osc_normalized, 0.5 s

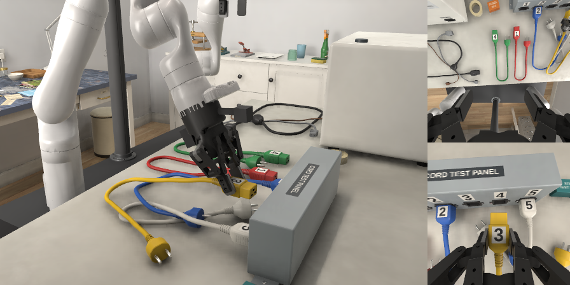R 549 -341 98, 50 -1 -86, -1 -100 0, 33. L 375 -29 376, 0 0 -100, 0 -100 0, 85. Camera 868 -933 414, -48 80 -34, 86 52 1

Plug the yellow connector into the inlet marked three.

[0.098, 0.394, -0.241, -0.002, 0.005, 0.112, 0.98, 0.000, 0.001, 0.000, 0.000, 0.000, 0.000, -1.00]
